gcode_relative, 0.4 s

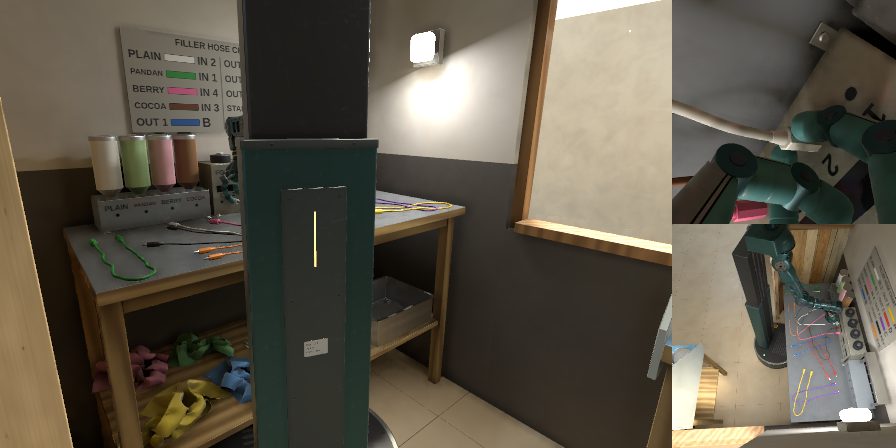R 505 80 48, 41 14 -90, 85 30 43, 23, tips 0 29 106, 13 7 149, -14 8 149. Base. Camera -789 169 298, 92 -31 -25, -32 -95 1

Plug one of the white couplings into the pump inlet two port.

G91 G1 X0.0 Y0.0 Z0.0 A0.0 B0.0 C0.0 S40.2
M100 (index) 8.9 5.1 3.8
M100 (middle) -7.1 4.2 3.8
